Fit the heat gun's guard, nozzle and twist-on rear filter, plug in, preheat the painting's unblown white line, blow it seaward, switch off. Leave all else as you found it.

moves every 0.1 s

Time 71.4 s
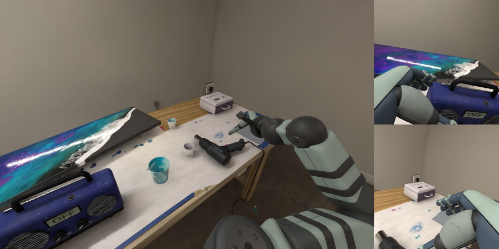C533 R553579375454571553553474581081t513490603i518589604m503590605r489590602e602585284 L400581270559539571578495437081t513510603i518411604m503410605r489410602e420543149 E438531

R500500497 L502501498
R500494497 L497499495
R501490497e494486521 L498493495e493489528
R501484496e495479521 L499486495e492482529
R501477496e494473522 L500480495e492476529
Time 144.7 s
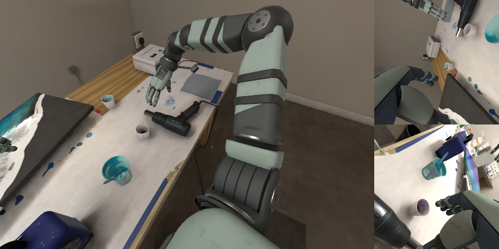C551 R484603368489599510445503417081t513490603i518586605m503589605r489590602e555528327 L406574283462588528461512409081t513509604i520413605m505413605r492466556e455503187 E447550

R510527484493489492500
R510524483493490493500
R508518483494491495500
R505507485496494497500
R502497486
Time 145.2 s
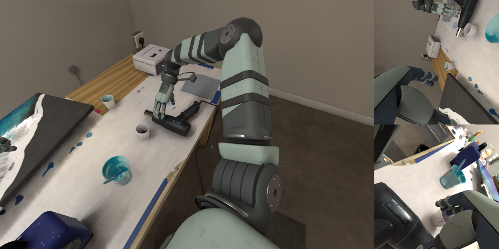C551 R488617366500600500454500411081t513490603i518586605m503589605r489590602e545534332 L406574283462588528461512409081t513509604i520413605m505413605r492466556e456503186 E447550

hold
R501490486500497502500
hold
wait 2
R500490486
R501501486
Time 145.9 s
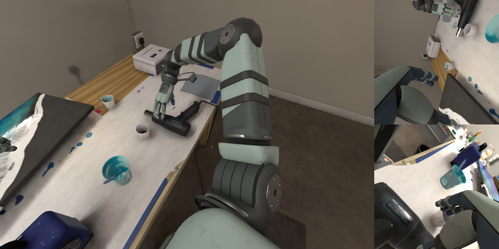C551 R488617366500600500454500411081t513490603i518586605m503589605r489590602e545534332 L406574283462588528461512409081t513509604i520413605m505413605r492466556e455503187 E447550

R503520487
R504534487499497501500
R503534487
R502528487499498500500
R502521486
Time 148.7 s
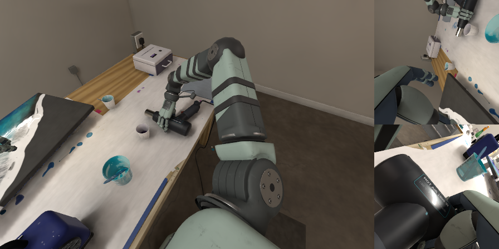C551 R490639367501600500455500411060t513505604i517583606m503572605r489573602e540546338 L406574283462588528461512409081t513509604i520413605m505413605r492466556e456503187 E447550

Rt505551482
hold
Rr500497500
Ri499475502r500493500
Rr500495500
Rr500504500
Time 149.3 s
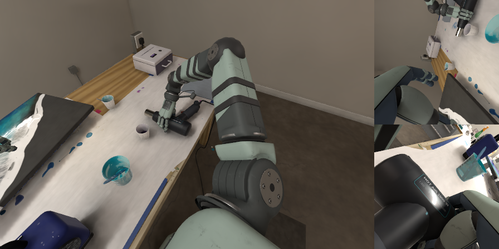C551 R489639366500600500455500411060t513505604i517583606m503572605r489573602e540546337 L406574283462588528461512409081t513509604i520413605m505413605r492466556e455503187 E447550

hold
R501494484
Rr500494500
hold
hold
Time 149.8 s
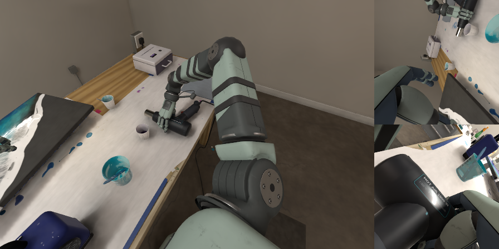C551 R489639366500600500455500411060t513505604i517583606m503572605r489573602e540545337 L406574283462588528461512409081t513509604i520413605m505413605r492466556e456503186 E447550

Rr500490500
Rr500485500
hold
Rr500488500
Ri500476502
hold
Rr501490499
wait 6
R502475485499498501500
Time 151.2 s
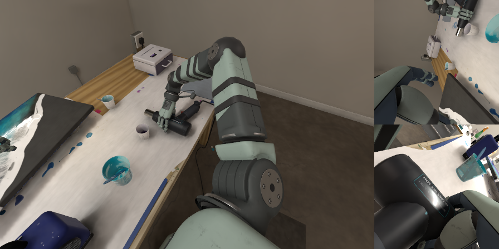C551 R489638366500600500455500411060t513504604i518583606m503571605r489570604e540545337 L406574283462588528461512409081t513509604i520413605m505413605r492466556e456503186 E447550

R502457486
R501446486500498501500
R501444484
R501442485
R500445485
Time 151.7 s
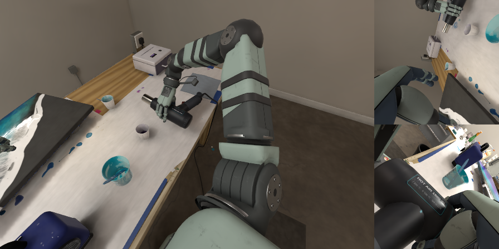C551 R490618366499600500454499411060t514504604i519582606m503571605r488568604e546534332 L406574283462588528461512409081t513509604i520413605m505413605r492466556e455503186 E447550

R500461486 L506505494
hold
hold
R501489487501497500500
hold
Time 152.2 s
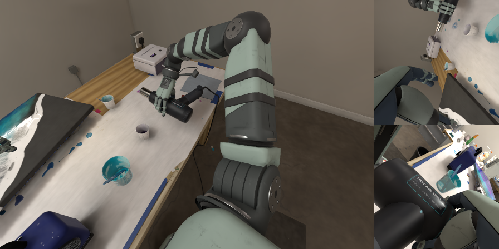C551 R490611365499600499455499411060t514504604i519582606m503571605r488568604e547531329 L406574283462588528461512409081t513509604i520413605m505413605r492466556e456503186 E447550

hold
hold
hold
L506505495
hold
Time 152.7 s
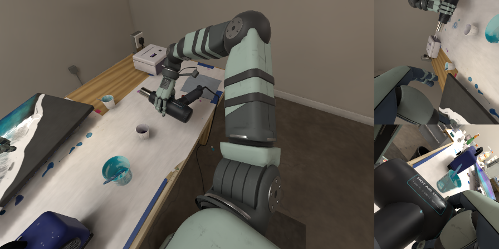C551 R489611365499600500455499411060t514504604i519582606m503571605r488568604e547531329 L406574283462588528461512409081t513509604i520413605m505413605r492466556e456503186 E447550

hold
hold
R502488487
hold
hold
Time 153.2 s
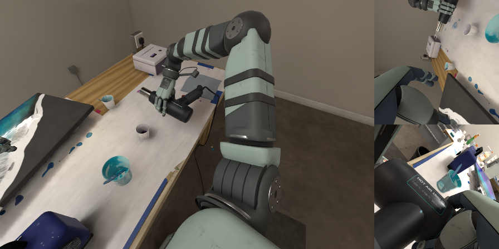C551 R490611365499600499455499411060t514504604i519582606m503571605r488568604e547531329 L406574283462588528461512409081t513509604i520413605m505413605r492466556e456503186 E447550

hold
B499501500
R501488486 B494504500
B485509501
B474516502
R503484480 L509504488 B464523503
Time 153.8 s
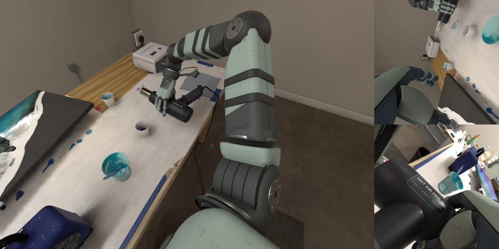C551 R490612365500600499454499411060t513504604i519582606m503571605r488568604e548531327 L406574282462588528461512409081t513509604i520413605m505413605r492466556e456503184 E447550

R502482478 L511504487 B455529503
R500481477500496501500 B449532504
L510504491498501498500 B445534504
R500485483 L510505493 B444535505
R501487486501497500500 B444535504
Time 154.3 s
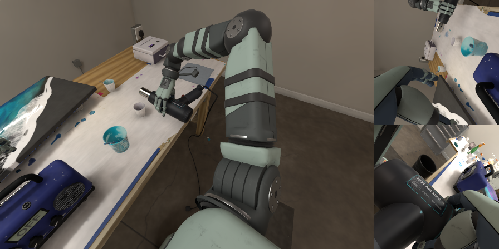C551 R490610365499600499455499411060t513504604i519582607m503571605r488568604e547531329 L407574282462588528460512409081t513509604i520413605m505413605r492466556e456503186 E447550

R501488488 L506506496 B446534504
R500494494501498499500 L502507500 B448532503
R503504504500500498500 L500502509500500500500 B454528501
R506515521500502496500 L498500520500500501500 B461523499
R505520529500503496500 L496502524499500501500 B471517500
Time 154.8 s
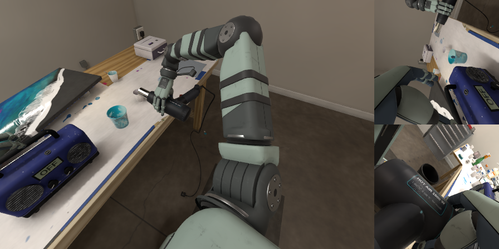C549 R486609371498600501456500410060t513504604i519582607m503571605r488569604e536537343 L403575290462588529460512409081t513509604i520413605m505413605r492466556e446507204 E447550

L486506512500499500500 B483509504
R483505503 L478510499 B494504504
R483499495502500498500 B500507505
R493498497 B497517507
R502497498 L504499496 B491529510
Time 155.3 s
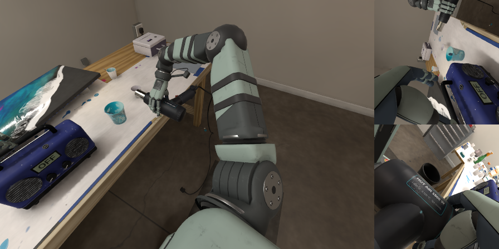C550 R480614372501600500455500411060t513504604i519582607m503571605r488569604e530540339 L397577290462588528461512409081t513509604i520413605m505413605r492466556e439509199 E447550

B486539514
B482547517
B478554520
B476560521
B475563523
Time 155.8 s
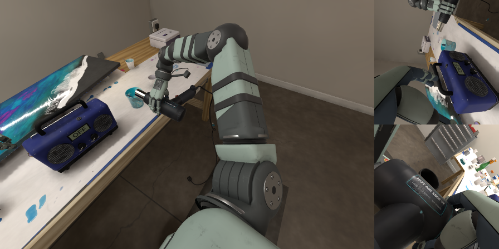C550 R480613372500600501455501411060t513504604i519582607m503571605r488569604e529540340 L396577289462588528461512409081t513509604i520413605m505413605r492466556e438509200 E447550

B474564523
B474564523
R502497497 B476560522
B477556521
B480549518
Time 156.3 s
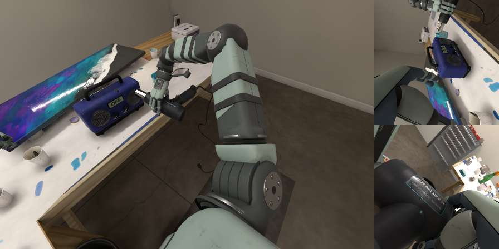C550 R480613373500600501455501411060t513504604i519582607m503571605r488569604e529540342 L397576290462588528461513409081t513509604i520413605m505413605r492466556e439509202 E447550

B484542515
B488531511
B492520507
B496510504
hold
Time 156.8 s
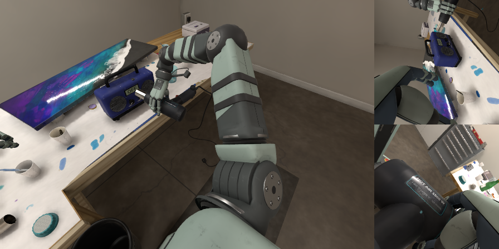C550 R480613373500600501455501411060t513504604i519582607m503571605r488569604e529540342 L397577290462588529461513409081t513509604i520413605m505413605r492466556e439509202 E447550

hold
hold
hold
hold
hold
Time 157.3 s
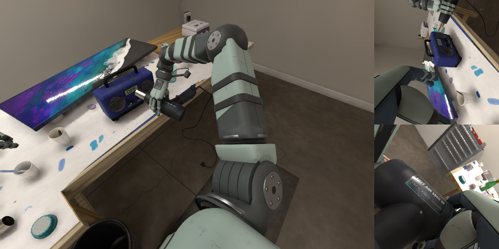C550 R480613372500600501455500411060t513504604i519582607m503571605r488569604e529540340 L397577290462588528461512409081t513509604i520413605m505413605r492466556e438509200 E447550

hold
hold
hold
hold
hold
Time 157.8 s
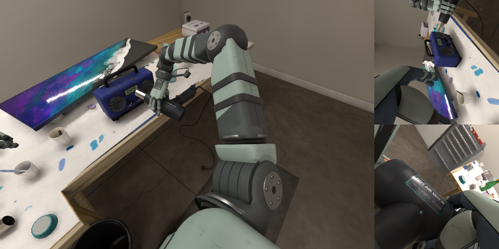C550 R480613372500600501455500411060t513504604i519582607m503571605r488569604e529540340 L397577290462588528461512409081t513509604i520413605m505413605r492466556e438509200 E447550

hold
hold
hold
hold
hold
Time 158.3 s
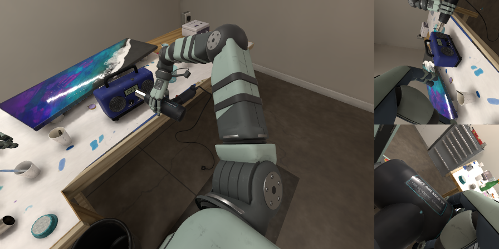C550 R480613373500600501455500411060t513504604i519582607m503571605r488569604e529540340 L397577290462588528461512409081t513509604i520413605m505413605r492466556e438509200 E447550

hold
hold
hold
E503500
E519498
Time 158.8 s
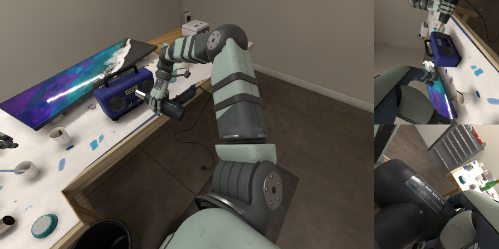C550 R480613373500600501455500411060t513504604i519582607m503571605r488569604e529540340 L397577290462588528461512409081t513509604i520413605m505413605r492466556e438509201 E447550

E547494
E581489
E613484
E637481
E651479
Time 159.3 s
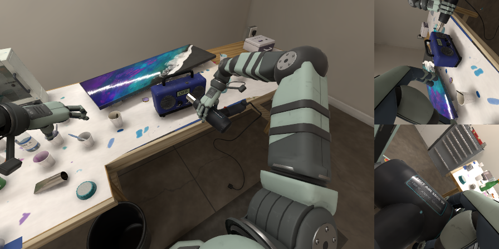C547 R540614370500600501422500437060t513504604i519582607m503571605r488569604e572541321 L430578328477588541427512433081t513509604i520413605m505413605r492466556e432510230 E471546

E653479
E644481
E624483
E595487
E558492
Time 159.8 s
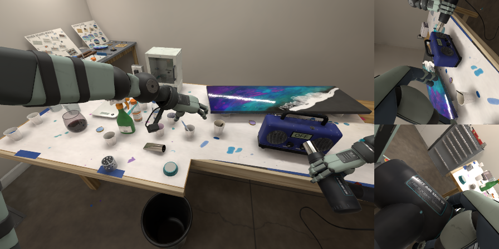C541 R623616312501600500400501503060t513504604i519582607m503571605r488569604e615543254 L513580353510588546401512497081t513509604i520413605m505413605r492466556e450512277 E512541

hold
hold
hold
hold
hold
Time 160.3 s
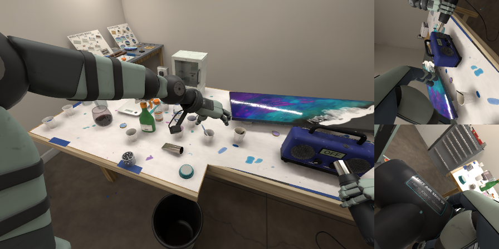C540 R631616299501600500401500513060t513504604i519582607m503571605r488569604e617543243 L526580351514588545401512507081t513509604i520413605m505413605r492466556e455513283 E518540

hold
hold
Li499499500
Lm499499500r500501510
Lt500501500i498499500r499496529
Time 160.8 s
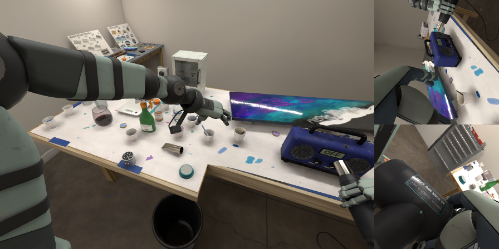C540 R631616299501600500401500513060t513504604i519582607m503571605r488569604e617543243 L526580351514588545401512507081t513509604i520412605m505412605r492467558e455513283 E518540

Lt500502500i498499500m498498500r498468545
Lr496445536
Lr498449517
Lr501475502
Lr501489498
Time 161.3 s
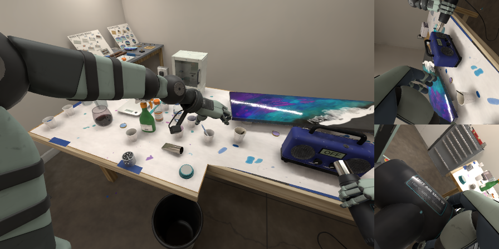C540 R631616299501600500401500513060t513504604i519582607m503571605r488569604e617543243 L526580351514588545401512507081t513510603i518411604m503411605r489415603e455513283 E518540

hold
hold
hold
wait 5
R487501501500496498500 L482508501495495497500t500495501i500501500m500501500r500501500
R477504502501493498500 L466515504489491493500t500492502i500504501m500505500r500504500
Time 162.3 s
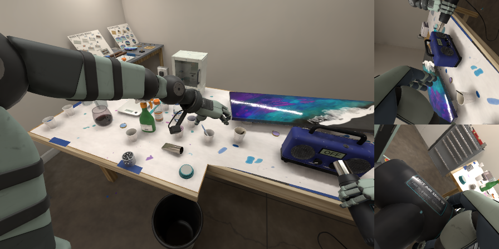C540 R630617300501600501401501512060t513504604i519582607m503571605r488569604e616543243 L523581351514589544401513505081t513510603i518412605m503411605r489410602e453513283 E518540

R470505504501491497500 L456519506486488491500i500505501r500505500
R470505505501491497500 L456519506486488491500m500505500r500505500
R472505504502490497500 L459519505486488492500m500505500r500505500
R474506503502491498500 L461519505487489492500
R474506503502491498500 L461518505487489492500i500497498
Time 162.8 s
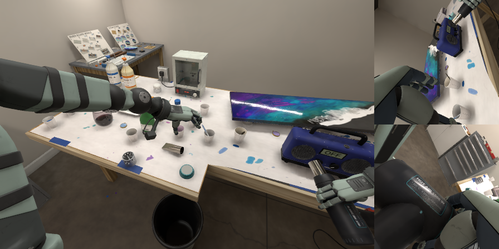C540 R616621302503600505400503495060t513504604i519582607m503571605r488569604e612539247 L503591354521595524406527479071t513503605i517420607m503419605r489418602e436519288 E518540

R472506503501491497500 L459519506486488492500i500497498
R472506504502490497500 L458519506486488492500t500501500i500494498
R472506504502490498500 L458519506487488492500t500494501i500496499m500502500
R472506504502491498500 L459519506487489492500t500500499i500493498m499500500
R473506503502491497500 L460519505486489492500t500500499i500498499m500499500
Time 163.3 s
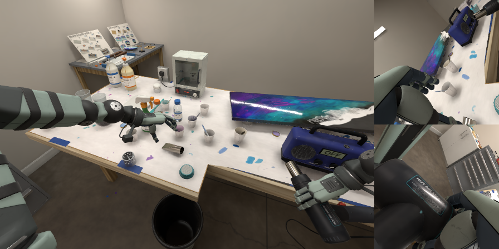C540 R603625305504599510403506478060t513504604i519582607m503571605r488569604e607536252 L483600357532594507418531453068t513500605i517418606m503420605r489419602e421528290 E518540

R474506503502491497500 L460519505486488492500i500499499m500499500
R474506503501491497500 L460519505487488493500i500500499
R473506503501491497500 L460520506487489493500i501498499
R473506504502490498500 L460520506486489492500i501497498
R473506504502490498500e488497509 L459520505486488492500t500498501i500494499
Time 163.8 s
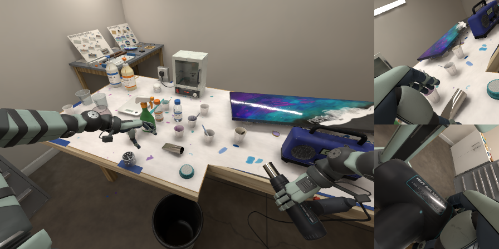C540 R589629308505599514408510462060t513504604i519582607m503571605r488569604e600535259 L462610360546589491434527430069t513502604i518421607m503419605r489419602e408540290 E518540

R474506503502491497500e488497508 L459519505487488492500t499500500i500498498
R475506502502491497500e485496509 L461519505487488492500
R475506503503491497500e482496511 L461519505487488492500t500501500
R476506503502491498500e482496511 L460520505486488492500
R478505503502492498500e484497509 L460520505486489492500
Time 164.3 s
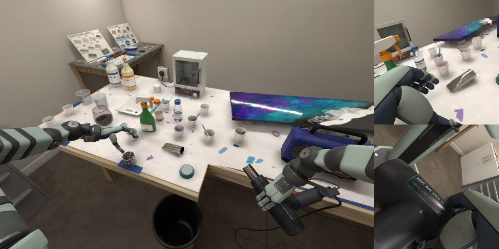C540 R576633310505598519416514448060t513504604i519582607m503571605r488568604e594535265 L442620362561577483455516412071t513502605i518419605m503419605r489419602e399554288 E518540

R482504502502494498500e486497507 L461520505487489492500
R486503501502495498500e488496505 L463519504488489493500
R489502500501496498500e489496504 L469515503489490494500
R492501500501497498500e491496503 L477511502492493495500
R496500500501498498500e493496500 L488507501496496497500
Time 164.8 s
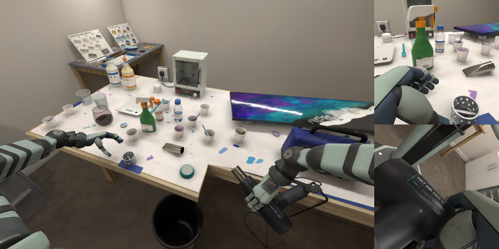C540 R569635312504598521421516441060t514504604i519582607m503571605r488568604e589536268 L425628364573565479472501404071t513502605i518419605m503419605r489419602e394569287 E518540

R499499499e496496499 L496503500
R500499498501499498500e497496498
R501498498e497495498
Re496496499
hold
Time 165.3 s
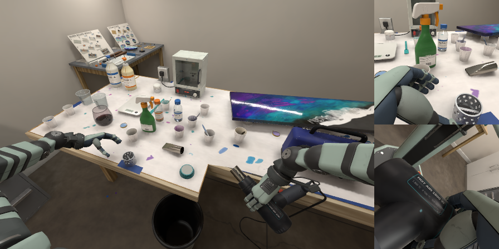C540 R568635312505597522422517440060t514504604i518582606m503571605r488568604e589536268 L423629364574564480473500404071t513502605i518419605m503419605r489419602e394570287 E518540

hold
R501499499 L501500498
R502500499 L502500498
R502500499 L502500498
hold
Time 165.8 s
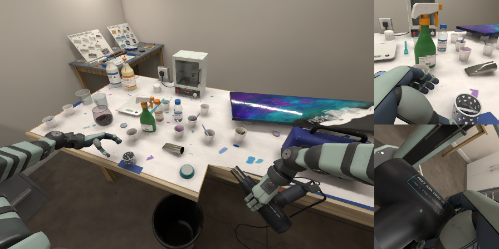C540 R569635312505597522422518440060t514504604i518582606m503571605r488568604e589536268 L424629364574564480473500404071t513502605i518419605m503419605r489419602e394570286 E518540

hold
hold
hold
L501500499
hold
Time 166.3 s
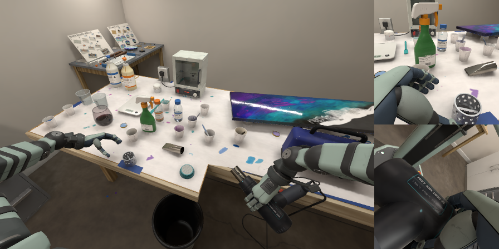C540 R569635312505597522422518440060t514504604i518582606m503571605r488568604e589536268 L424629364574564480473500404071t513502605i518419605m503419605r489419602e394569286 E518540

hold
hold
hold
hold
hold
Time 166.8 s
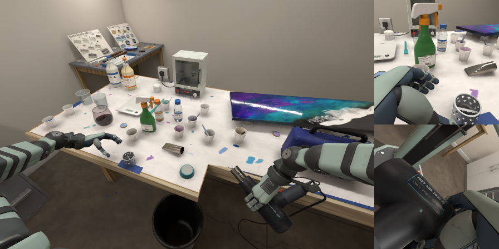C540 R569635312505597522422518440060t514504604i518582606m503571605r488568604e589536268 L424629364574564480473500404071t513502605i518419605m503419605r489419602e394569286 E518540

hold
hold
hold
hold
hold
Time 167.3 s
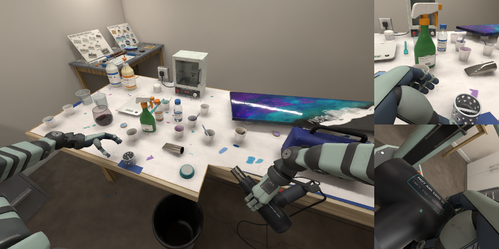C540 R569635312505597522422518440060t514504604i518582606m503571605r488568604e589536268 L424629364574564480473500404071t513502605i518419605m503419605r489419602e394569286 E518540

hold
hold
hold
hold
L514513495500500501500
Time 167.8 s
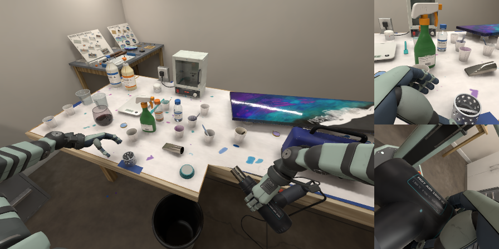C540 R569635312505597522422518440060t514504604i518582606m503571605r488568604e589536268 L424629364574564480473500404071t513502605i518419605m503419605r489419602e394569286 E518540

L527525492
L531528490
L526523492
L521519493
L516514495
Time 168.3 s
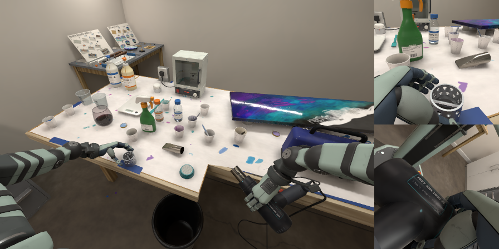C540 R569635312505597522422518440060t514504604i518582606m503571605r488568604e589536268 L437640360574564480473500404071t513502605i518419605m503419605r489419602e395571289 E518540

L509508497
hold
hold
hold
hold
